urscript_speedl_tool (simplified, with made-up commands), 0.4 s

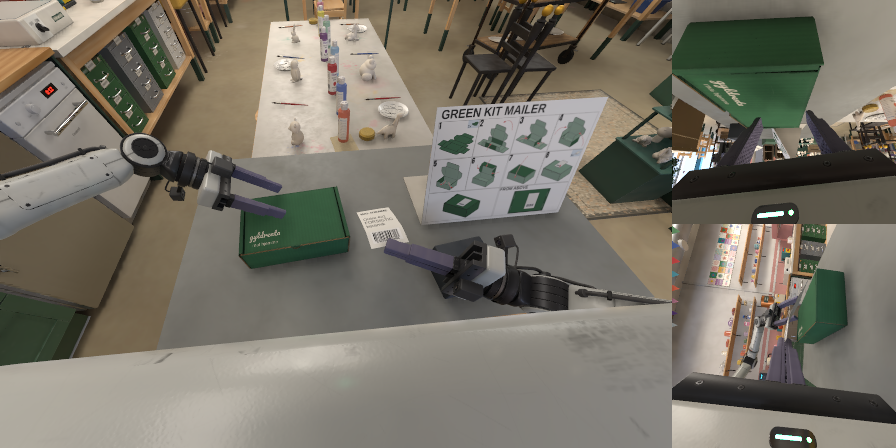R 107 386 197, -93 2 37, 1 100 -4, 0. L -145 434 353, 75 64 13, -25 9 96, 81. Base. Head -5 57. Camera 547, 0 84 54, 100 0 0

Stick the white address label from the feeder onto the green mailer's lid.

right: speedl(in_tool([-0.007, 0.014, 0.241, 0.00, 0.03, 0.04]), a=5)
right: rq_move(255)
left: speedl(in_tool([-0.061, -0.008, -0.013, 0.01, 0.00, 0.21]), a=5)
left: rq_move(232)
set_base([0.000, 0.000, 0.000])
set_head([0.00, 0.00])
